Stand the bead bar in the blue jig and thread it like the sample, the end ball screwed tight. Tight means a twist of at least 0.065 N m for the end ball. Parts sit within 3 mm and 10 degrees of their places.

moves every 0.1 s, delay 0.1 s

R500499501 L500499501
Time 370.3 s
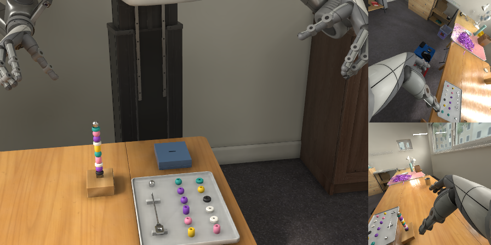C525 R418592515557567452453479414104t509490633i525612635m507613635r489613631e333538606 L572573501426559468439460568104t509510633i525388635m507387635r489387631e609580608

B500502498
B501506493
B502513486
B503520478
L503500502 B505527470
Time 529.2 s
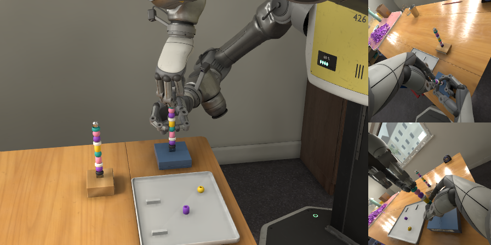C525 R493632527513528405401500487004t517536622i519563624m507549567r489546560e524636663 L493611528513597522550474582005t517460634i526439636m506440634r489454560e558530479

Rt497507498 L500500501500561500500t500490497
Rt497507497 L500500502501561500500t499490497
Rt497507497 L500500502501562500500t499490497
Rt497507497 L501500502502556501500t499490497
Rt497506498 L501499501502547501500t499490497
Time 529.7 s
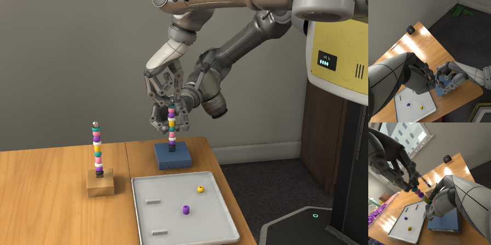C525 R493632527513528405401500487003t517537622i519563624m507549567r489546560e524636663 L492611528526596500596474504005t517460634i526439636m506440634r489454560e561536467

Rt497506498 L501500501501532500500t499490497
Rt497506498 L501500500501515500500t499490496
Rt497507498 Lt499490496
Rt497507498 Lt499490497
Rt497507498 Lt499490497
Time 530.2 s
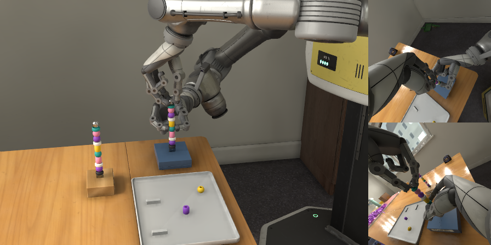C525 R493632527513528405401500487004t517536622i519563624m507549567r489546560e524636663 L492611528524597492591475467005t517460634i526439636m506440634r489454560e562545461

Rt497507498 Lt499495499i499503499m500501500
Rt497507498 L502499500500498500500t500500499i500499500m500500501
Rt497507498 L502499500500492500500t500501500m500499500
Rt497507498 L501500499500483500500i500499500
Rt497507498 L501500499500470499500i500499500m500498500e499481512
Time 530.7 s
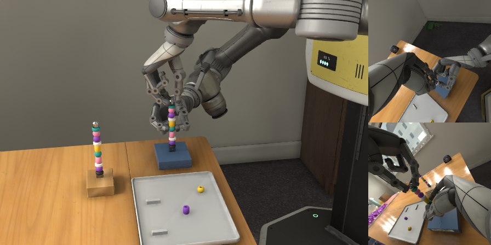C525 R493632527513528405401500487004t517536622i519563624m507549567r489546560e524636663 L492611528525597494593474475008t516462634i526438636m506440634r489454560e562544461

Rt497507498 L502500498500456499500t500500499m500497501
Rt497507498 L503499498500446500500t500502499i500497500m500495501
Rt497507497 L502500498499442501500m500494501
Rt497507497 L502500498499442500500
Rt497507497 L503500498499442500500m500495501
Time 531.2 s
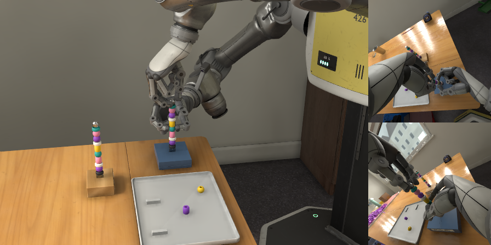C525 R493632527513528405401500487004t517536622i519563624m507549567r489546560e524636663 L493611528521597516580474554013t516464633i526435636m506437634r489454560e561532471

Rt497507498 L504500499499442500500
Rt497507498 L504500500499442499500i500499500r500501501
Rt497506498 L504499500500442499500t500500501m500501501r500502505e488505527
Rt497507498 L504499500500441500500t500501501r500501506e488508524
Rt497507498 L504499501499441500500r500501506e489512520
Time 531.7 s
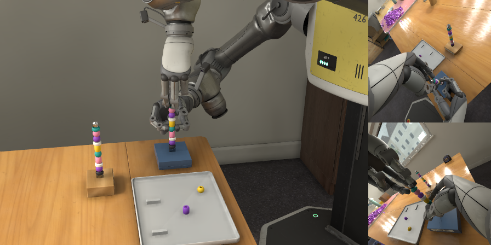C525 R493632527513528405401500487004t517536622i519563624m507549567r489546560e524636663 L493611528497596526494474596016t516465634i526434636m506433635r489455563e555530485

Rt497507498 L504500502500442499500m501500500r500501506e489517516
Rt497507498 L503500502500443499500r500501505
Rt497507498 L502500501500442500500
Rt497507498 L502499502500442500500
Rt497507498 L502499502500442500500
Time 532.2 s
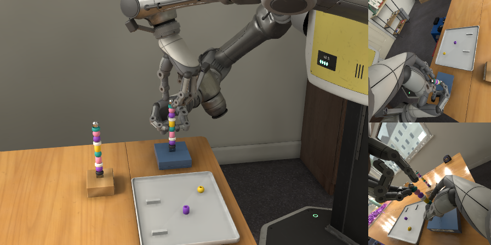C525 R493632527513528405401500487004t517536622i519563624m507549567r489546560e524636663 L493611529476597511414474544016t516465634i526434636m507433635r489456571e551537491

Rt497507498 L501500502500442500500
Rt497507498 L501500502501442500500
Rt497507498 L500499502501442501500e504503482
Rt497507498 L500499501501443501500
Rt497507498 L500499501500442501500r500500501
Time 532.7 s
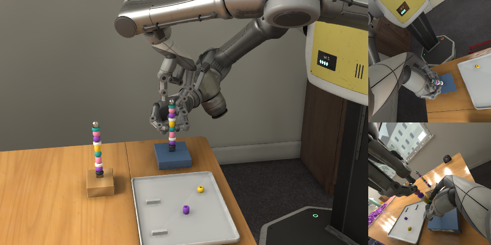C525 R493632527513528405401500487004t517536622i519563624m507549567r489546560e524636663 L492611529480596483424474440016t516465634i526434636m507433635r489456571e552541483

Rt497507497 L500499500501442500500
Rt497507497 L499499500501442501500
Rt497507498 L499499499501442501500
Rt497506498 L499499499501447501500
Rt497506498 L499498499501456501500
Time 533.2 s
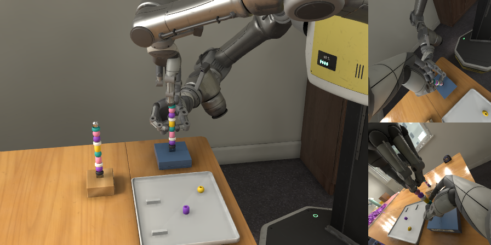C525 R493632527513528405401500487003t517536622i519563624m507549567r489546560e524636663 L492611528503596474503474404016t516465634i526434636m507433635r489456572e557536474

Rt497507498 L500499499500470501500
Rt497507498 L501499500500486501500
Rt497507498
Rt497507498
Rt497507498
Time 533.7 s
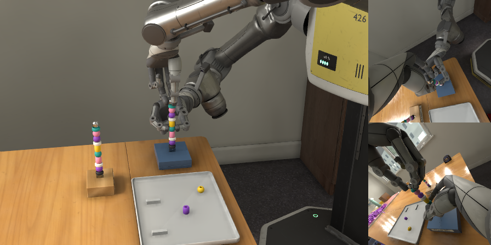C525 R493632527513528405401500487004t517536622i519563624m507549567r489546560e524636663 L492611529511597476537474411016t516465634i526434636m507433635r489456572e561529473

Rt497507498 L502499499
Rt497507498 L502499498
Rt497507498 L501499498
Rt497507498
Rt497507497
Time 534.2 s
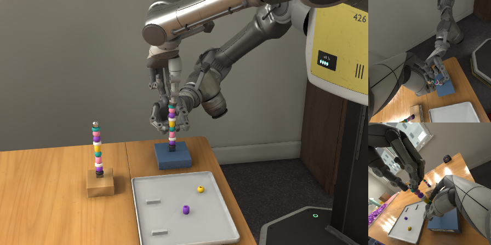C525 R493632527513528405401500487004t517536622i519563624m507549567r489546560e524636663 L492611528511597476536474411016t516465634i526434636m507433635r489456572e561529472

Rt497507497
Rt497507498
Rt497506498 Lt500498500i500504500m500503500
Rt497506498 Lt501495500i500506500m500505500
Rt497507498 Li500506500m500505500
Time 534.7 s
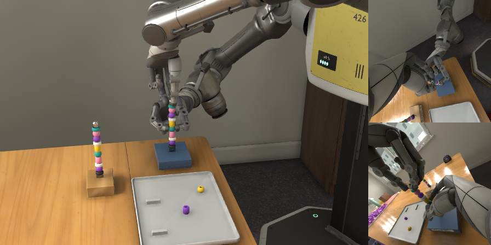C525 R493632527513528405401500487004t517536622i519563624m507549567r489546560e524636663 L492611528511597476536474411014t516465634i526435636m507434636r489456572e561529472

Rt497507498 Lt501495500i499507500m500506500
Rt497507498 Lt500499500i499503499m500501500
Rt497507498 Lt501493498i499505498m499503498r500500499
Rt497507498 Lt501486495i498506497m499505497r500500497
Rt497507498 Lt502483494i498508497m499507496
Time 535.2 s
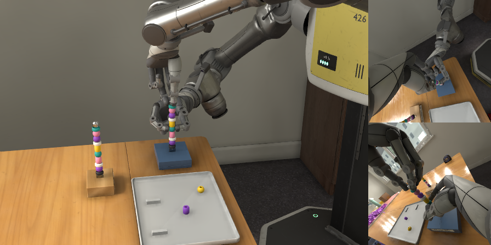C525 R493632527513528405401500487004t517536622i519563624m507549567r489546560e524636663 L492611528511597476536474411008t516462635i526439636m507438635r489456571e561529472

Rt497507497 L502499500500503500500t501484495i498509497r500500497
Rt497507497 L502499500500515500500t501486495i498510496r500500497
Rt497507498 L502499500500529500500t501487495i498511496m500503499r500500497
Rt497506498 L503499500500544500500t500487495i497511496r500500497
Rt497506498 L504499500500553500500t500487495r500499497e485522515
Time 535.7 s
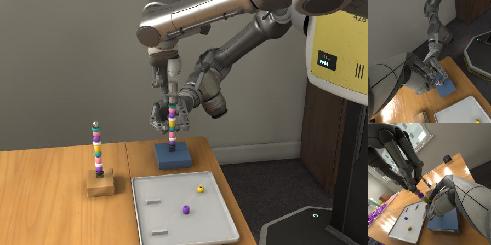C525 R493632527513528405401500487003t517536622i519563624m507549567r489546560e524636663 L492611528504597474510474404004t517460634i527439636m506441634r489456566e560533472

Rt497507498 L504499500500557500500t500487495r500499497
Rt497507498 L504499500500558500500t500487495r500499497
Rt497507498 L503499499500558500500t500487495r500499497
Rt497507498 L503499498499558500500t500487496
Rt497507497 L503499498499558500500t500487496r500499498
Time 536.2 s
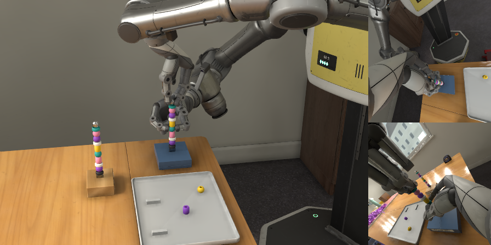C525 R493632527513528405401500487004t517536622i519563624m507549567r489546560e524636663 L492611528478597487418474449004t517460634i526438636m506441634r489454561e552542483

Rt497507497 L503499498499558500500t500487495m501502499
Rt497507497 L502499498499558500500t500486495
Rt497507498 L501499497499558500500t499486495
Rt497507498 L500499497499558501500t499486495m500501500e501486511
Rt497506498 L500499497499557501500t499486496
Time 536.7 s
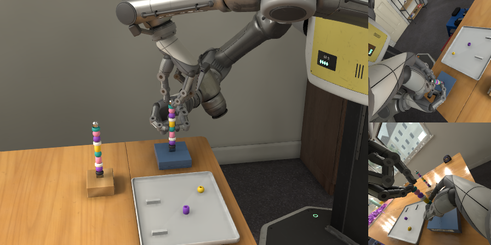C525 R493632527513528405401500487003t517537622i519563624m507549567r489546560e524636663 L493611528476597510410474536004t517460634i526438636m507441634r489454560e550540489

Rt497507498 L500499498499558501500t499486495
Rt497507498 L500499498500558500500t499486495
Rt497507498 L500499498500558500500t499486495
Rt497507498 L499499499500557500500t499486495
Rt497507498 L499499500500558501500t499486495e510490482
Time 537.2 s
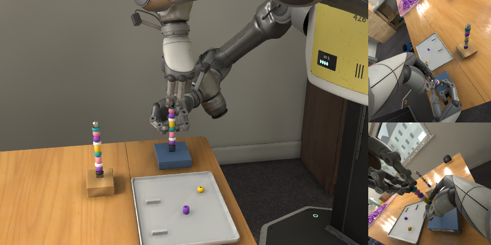C525 R493632527513528405401500487003t517537622i519563624m507549567r489546560e524636663 L493611528498597526495474596004t517460634i526438636m506442634r489454560e554532485

Rt497506498 L499499500500558501500t499486495
Rt497506498 L500499500500558500500t499486495
Rt497507497 L499499500500558500500t498486495
Rt497507497 L499499501501558500500t498486495i498511496
Rt497507498 L500500502501558500500t498487495
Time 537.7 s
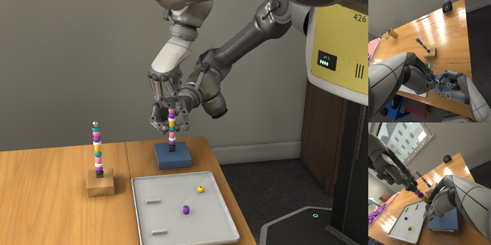C525 R493632527513528405401500487003t517537622i519563624m507549567r489546560e524636663 L492611528520597516575474561004t517460634i526438636m506441634r489454560e559531476

Rt497506498 L501499502501557500500t498487495
Rt497506498 L501499502501555501500t498487495
Rt497507498 L501499501502547500500t498487495
Rt497507498 L501499501502534500500t498487495m500501500
Rt497507498 L501499500501518500500t498487495
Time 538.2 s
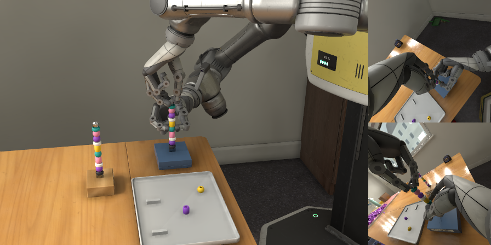C525 R493632527513528405401500487003t517537622i519563624m507549567r489546560e524636663 L492611528525597494594474477004t517460634i527439636m507441634r489454560e562542462

Rt497507497 Lt498487495
Rt497507497 L502499500t498487495
Rt497507498 Lt498487495
Rt497506498 Lt498491497i498507497
Rt497506498 L501499500500499500500t500498499i499502499
Rt497507498 L501499500500495500500t500501500i500499500m500499500
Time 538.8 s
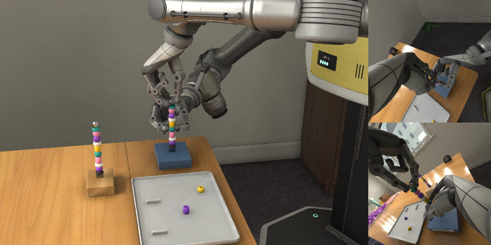C525 R493632527513528405401500487003t517536622i519563624m507549567r489546560e524636663 L492611528524597492591474468004t517460634i527439636m506442634r489454560e562545461

Rt497507498 L501499500500487499500e499491506
Rt497507498 L502499499500477499500i500499500m500498500
Rt497507497 L502500498500464498500t500501500i500499500m500498500
Rt497507497 L502500498500453498500t500503500i500496500m500495501
Rt497507497 L502499498500448498500t499504500i500496500m500494501
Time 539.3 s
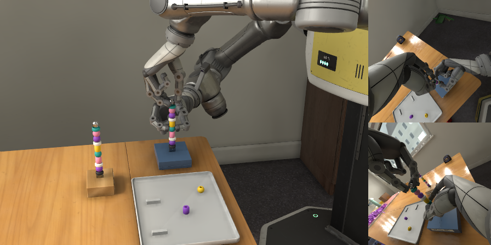C525 R493632527513528405401500487004t517536622i519563624m507549567r489546560e524636663 L493611528527596501596473498008t516462634i527437636m506440634r489454560e562539464

Rt497507498 L502499498500448498500t500502500
Rt497507498 L502500498500448498500i500499500m500495501
Rt497506498 L503500498500448499500t500499500i500499500r500501504e491492525
Rt497507498 L503499499501447499500i499500499r500501506
Rt497507498 L504499499501447499500r500501506
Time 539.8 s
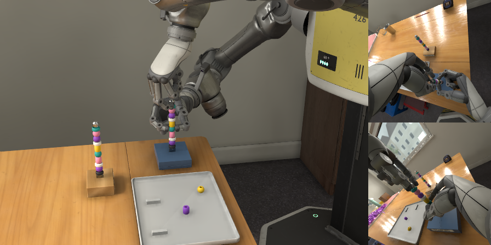C525 R493632527513528405401500487004t517536622i519563624m507549567r489546560e524636663 L493612528516595527551469580016t516465634i527433636m506433635r489454562e558531477

Rt497507498 L504500500502448499500t500501500r500501506e492502519
Rt497507498 L504500500502451500500r500501505
Rt497507498 L503499500501458500500r500501504
Rt497507498 L503499500501468500500
Rt497507498 L502499500501483500500
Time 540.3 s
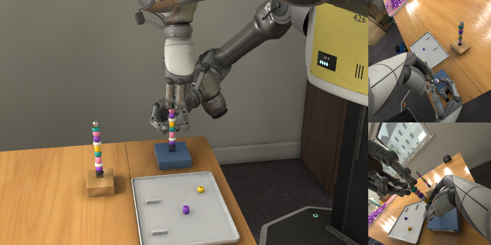C525 R493632527513528405401500487003t517536622i519563624m507549567r489546560e524636663 L493611528491594533479466592017t516466634i526433635m506433635r489456570e555532483

Rt497507497 Lr500500501
Rt497507497
Rt497507498
Rt497506498 Lt500499500i500501500m500501500
Rt497506498 Lt501496500i500504500m500504500
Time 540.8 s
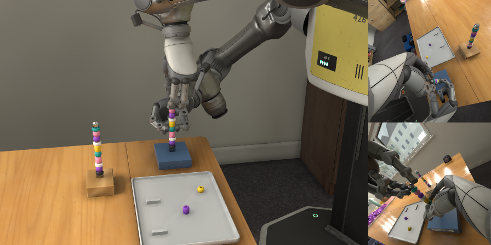C525 R493632527513528405401500487003t517537622i519563624m507549567r489546560e524636663 L493611528487594532466466587017t516466634i526433635m506433635r489456571e555533483

Rt497507498
Rt497507498 Li500504500m500504500
Rt497506498 Lt500502500i500504500m500499500
Rt497506498 Li500504500
Rt497507498 Li500504500
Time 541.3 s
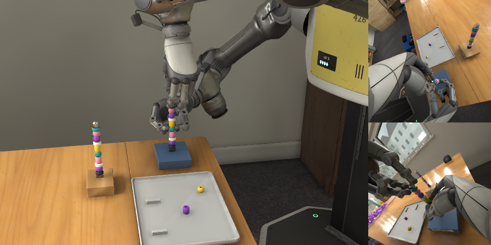C525 R493632527513528405401500487003t517536622i519563624m507549567r489546560e524636663 L493611528487594532466466587012t516464634i526438635m506435635r489456571e555532483

Rt497507498 Li500505500
Rt497507498 Lt500496499i499501499m500502499
Rt497507498 Lt501490497i498503498m500505498r500500497
Rt497507498 L501499500500502500500t501491498m500504499
Rt497507498 L501499500500509500500t500493499m500504499r500500497
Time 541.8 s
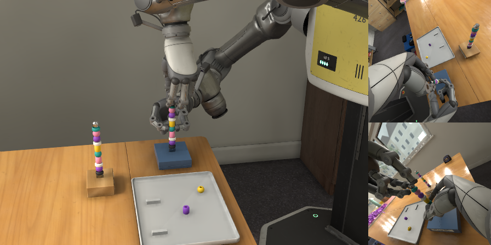C525 R493632528513528405401500487003t517537622i519563624m507549567r489546560e524636663 L493611528487594532466466588009t516463633i525440635m506436635r489456570e555533483

Rt497507498 L501499500500517500500t500493498i499505498r500500497
Rt497507498 L500499499500526500500t500492497i499506498m500504498r500500497
Rt497507498 L500500499500531500500t500492497r500500497
Rt497507497 L500500500500531500500t500492498r500500497
Rt497507497 L500499500500529501500t500492498r500499497
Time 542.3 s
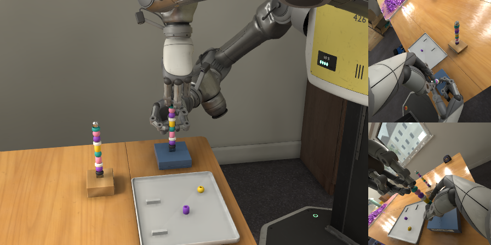C525 R493632527513528405401500487004t517536622i519563623m507549567r489546560e524636663 L493611528501594534502466594007t517462633i525440635m506437634r489456565e556532480

Rt497507497 L500500500500527501500t500490497i499507498m500504499r500499497
Rt497507498 L500500500500525500500t500489496i499507497m500503499r500499497
Rt497507498 L500500500500523500500t500488496m500504499r500499498
Rt497507498 L500500500501522500500t499488496m500504498
Rt497507497 L500500500501522500500t499488496i499505499m500505498r500499499
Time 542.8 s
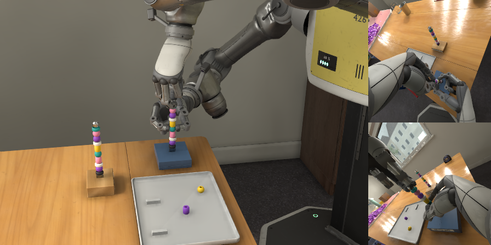C525 R493632527513528405401500487004t517536622i519563623m507549567r489546560e524636663 L493611528514594530541466585003t517460633i525444634m506438634r489455561e557532477

Rt497507497 L501500500500522500500t499488496i499504499m500506498
Rt497507498 L501500501500522501500t499488496e502502493
Rt497507498 L501500501501522501500t499488496
Rt497508498 L501501500501521500500t499487496i499505498
Rt497508497 L501501500500521500500t499488496
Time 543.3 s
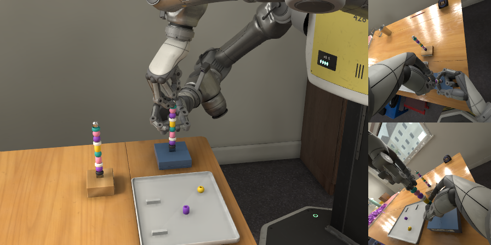C525 R493632527513528405401500487004t517536622i519563623m507549567r489546560e524636663 L493611528526594522573466559002t517459633i525444634m506439634r489454560e559534472

Rt497508497 L500501500500522500500t499488496m500506497
Rt497507497 L501501501500522500500t498488496
Rt497507497 L501501500501522500500t498488496
Rt497507497 L501501500501522500500t498488496m500507497
Rt497507498 L501501500500521500500t498488496
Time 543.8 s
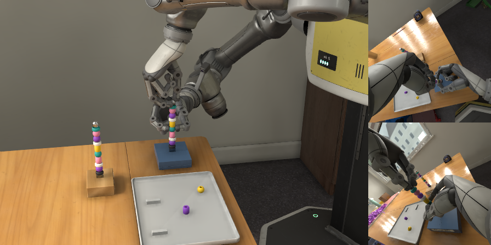C525 R493632527513528405401500487004t517536622i519563624m507549567r489546560e524636663 L493611528533594510590466527001t517459633i526444634m506438634r489454560e560538468

Rt497507498 L501501501500521500500t498488496
Rt497507498 L502501501500522500500t498488496i498504499
Rt497507497 L502501500501522500500t497488496
Rt497507497 L501501500501522500500t497488496
Rt497507497 L501501500501519500500t497489496i499505498
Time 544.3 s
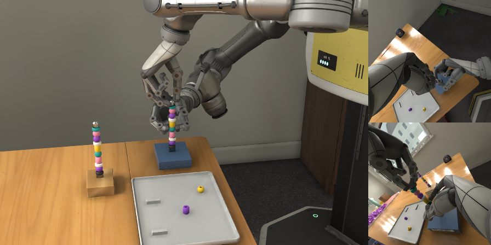C525 R493632527513528405401500487004t517536622i519563624m507549567r489546560e524636663 L493611528534594498594466494002t517459633i525444635m506438635r489454560e560542466

Rt497507498 L501501500500511500500t497488496
Rt497507498 Lt497488496
Rt497507498 Lt497488496
Rt497507497 Lt497488496i499503499
Rt497507497 Lt496488496
Rt497507498 Lt496488496
Rt497506498 Lt496489495i499504498
